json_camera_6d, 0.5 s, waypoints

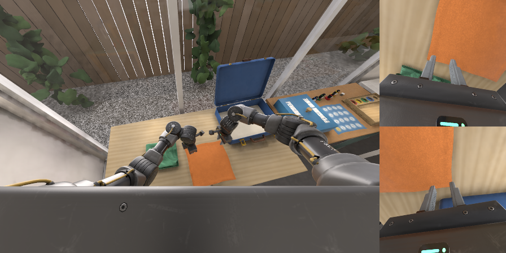R 205 96 850, -2 53 85, -36 -80 48, 32. L 6 147 815, 5 51 86, 36 79 -49, 32. Base. Head 0 58. Camera 840, 0 -53 -85
{"right": {"position": [0.205, 0.096, 0.850], "rotation": [-0.934, 0.294, -0.203, -0.357, -0.799, 0.485], "gripper": 0.032}, "left": {"position": [0.006, 0.147, 0.815], "rotation": [0.932, -0.335, 0.141, 0.360, 0.793, -0.492], "gripper": 0.032}, "base": [0.000, 0.000, 0.000], "head": [-0.001, 1.013]}

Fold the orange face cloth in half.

{"right": {"position": [0.208, 0.094, 0.853], "rotation": [-0.974, 0.194, -0.119, -0.228, -0.826, 0.516], "gripper": 0.032}, "left": {"position": [-0.011, 0.137, 0.824], "rotation": [0.972, -0.201, 0.122, 0.235, 0.825, -0.514], "gripper": 0.032}, "base": [0.000, 0.000, -0.001], "head": [-0.002, 1.012]}
